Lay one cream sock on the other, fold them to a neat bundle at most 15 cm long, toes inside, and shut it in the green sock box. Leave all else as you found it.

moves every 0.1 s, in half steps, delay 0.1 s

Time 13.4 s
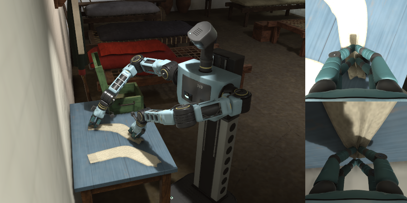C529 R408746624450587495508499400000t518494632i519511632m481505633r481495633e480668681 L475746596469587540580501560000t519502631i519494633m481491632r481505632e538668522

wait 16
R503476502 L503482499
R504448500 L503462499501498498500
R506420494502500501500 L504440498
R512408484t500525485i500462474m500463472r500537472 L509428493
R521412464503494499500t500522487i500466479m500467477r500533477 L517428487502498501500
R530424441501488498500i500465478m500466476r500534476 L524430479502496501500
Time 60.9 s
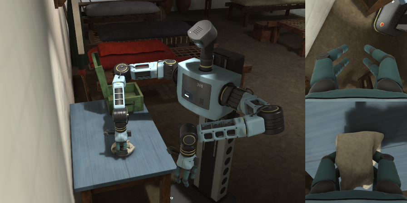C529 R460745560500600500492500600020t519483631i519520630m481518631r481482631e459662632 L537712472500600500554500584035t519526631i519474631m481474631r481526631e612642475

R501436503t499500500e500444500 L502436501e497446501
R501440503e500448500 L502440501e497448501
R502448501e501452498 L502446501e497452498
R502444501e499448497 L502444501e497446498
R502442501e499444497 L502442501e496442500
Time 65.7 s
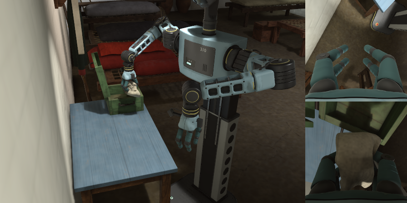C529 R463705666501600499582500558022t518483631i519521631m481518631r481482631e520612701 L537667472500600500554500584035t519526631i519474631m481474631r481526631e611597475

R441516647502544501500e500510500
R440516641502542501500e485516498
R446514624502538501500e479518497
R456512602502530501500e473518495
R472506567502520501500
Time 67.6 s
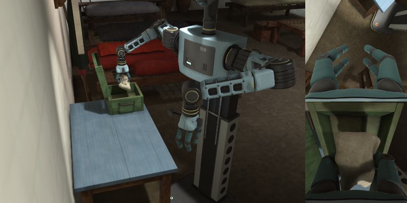C529 R450708696500600500596500529022t518483631i519521631m481518631r481482631e517616700 L537667472500600500554500584035t519526631i519474631m481474631r481526631e611596475

R503498499
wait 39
R504526500
R505556499
R505580499499502502500e467526492
R504590498e462532489
R504594498e461534487
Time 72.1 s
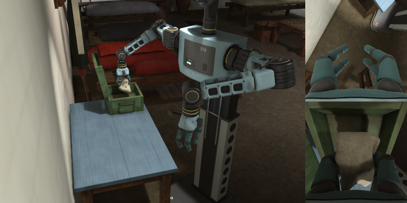C529 R451717696500600500596500529022t518483631i519521631m481518631r481482631e512619699 L537667472500600500554500584035t519526631i519474631m481474631r481526631e612597475

R504590498500502500500
R505574499
R501548505e450496482
R500530504501500503500e415458471
R503530499499500502500e397448458
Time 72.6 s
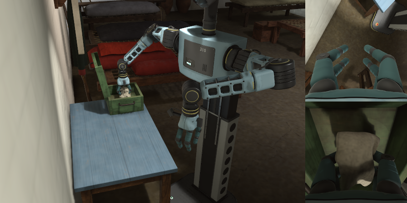C529 R451732696500600500596500528022t518483631i519521631m481518631r481482631e505623696 L537667473500600500554500584035t519526631i519474631m481474631r481526631e612597475

R506534494e405466456
R506532494e441490465
R505518499
hold
hold
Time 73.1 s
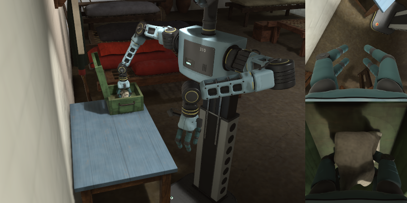C529 R451737696500600499596500528022t518483631i519521631m481518631r481482631e491617690 L536667472500600500554500584035t519526631i519474631m481474631r481526631e612597475

hold
hold
hold
hold
Rt500495501i500504501m500505501r500495501
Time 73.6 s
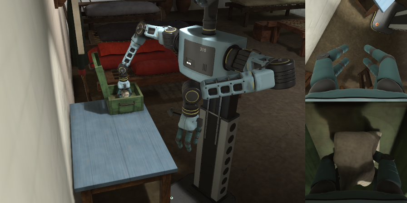C529 R451737696500600499596500528022t518483631i519521631m481518631r481482631e490617690 L537667472500600500554500584035t519526631i519474631m481474631r481526631e612597475

Rt500480503i500518503m500520503r500480503
Rt500465501i500532501m500535501r500465501
Rt500465499i500533499m500535499r500465499
hold
hold
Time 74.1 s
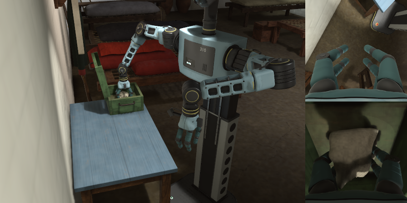C529 R451737696500600499596500528086t518448632i519550632m481550633r481451633e490617690 L537667473500600500554500584035t519526631i519474631m481474631r481526631e612597475

Ri500505499r500494499
Ri500501500r500498500
R503478499r500499500
R503446499t501501500i500499500m500499500
R501406498
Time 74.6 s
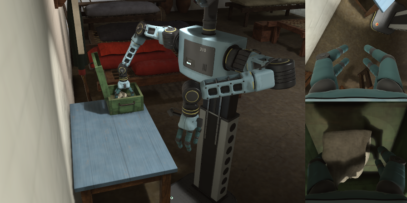C529 R451736696500600499596500528099t518442631i519557631m481557631r481443631e493616691 L537667473500600500554500584035t519526631i519474631m481474631r481526631e612597475

R499370502503500499500i500499500
R495348501503500502500t500504501i500493501m500494501r500506501
R490336501501500505500t500510502i500484502m500485502r500515502
R487334499499500509500t500514502i500478502m500478502r500522502
R484334495497500510500t500499499i500503499m500502499r500497499
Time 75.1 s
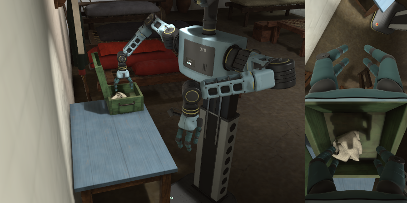C529 R450714696499600500596501528088t519447632i519551632m481552632r481448632e506606697 L537667473500600500554500584035t519526631i519474631m481474631r481526631e612597475

R482336494497500510500r500491498e575452507
R481336493496500511500t500494498i500511498m500510498r500490498e572460503
R482336494496500511500t500497499i500506499m500506499r500495498e563466500
R482336494496500511500t499500500i500502500m500502500e555470498
R479336492495500513500i500501500m500501500e540474496
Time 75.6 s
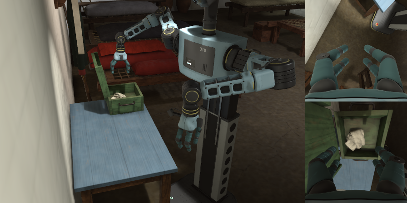C529 R446682695492600499596508527089t519447631i519552631m481552631r481448632e521596699 L537667473500600500554500584035t519526631i519474631m481474631r481526631e612597475

R476338490495500513500t500501500i500499500r500501500e531478495
R456352484495500513500t500504501i500495501m500495501r500506501
R428374476494498515500t500507501i500489501m500490501r500511501
R397412467494498515500t500503500i500496500m500496500r500505500
R370450460494498515500t500499499i500501499m500502499r500498499
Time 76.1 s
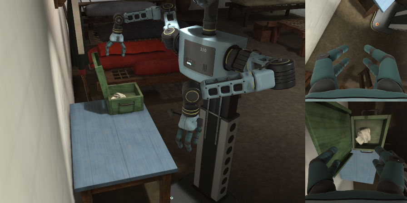C529 R437650692482598496594519527079t518452632i519547632m481548632r481453632e521591697 L537667472500600500554500584035t519526631i519474631m481474631r481526631e612597475

R354482456495500516500m500504499
R346500453495500516500t500499500m500502500r500497500
R346508453495500516500m500501500
R348510454496500514500t500501500i500499500m500499500
R362512458496502514500t500503500i500495500m500496500r500505500
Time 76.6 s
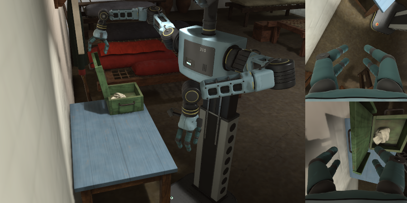C529 R411647685474596493592527527084t518450631i519550631m481550632r481450631e502596694 L536667473500600500554500584035t519526631i519474631m481474631r481526631e612597475

R381512462496502511500t500507500i500489500m500490500r500512500
R417512472497502510500t501500500i500501500m500500499r500500499
R453508481t500498500i500503500m500502500r500497500
R482504492
hold
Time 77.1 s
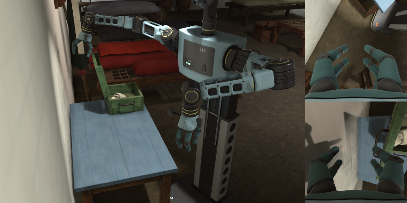C529 R389649678468594491591533526078t519453631i519546631m481546631r481454631e483607684 L536667472500600500554500584035t519526631i519474631m481474631r481526631e612597475

hold
hold
hold
hold
R534494509501500498500
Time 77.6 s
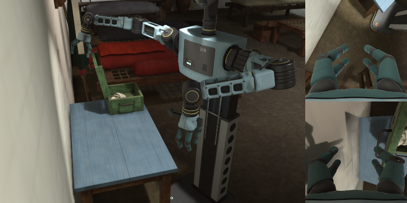C529 R388649678467594491590534526081t518451631i519548631m481549631r481451631e482607683 L537667473500600500554500584035t519526631i519474631m481474631r481526631e612597475

R570490518503500495500i500499500r500501500e560460540
R609486532502500492500t500504500i500493500m500494500r500507500e590444556
R637484539502500489500t501500500i500499500m500501500r500501500
R653486544501500487500t500506500i500491500m500491500r500509500
R657488544502500485500t500501500i500502500m500500499r500499500
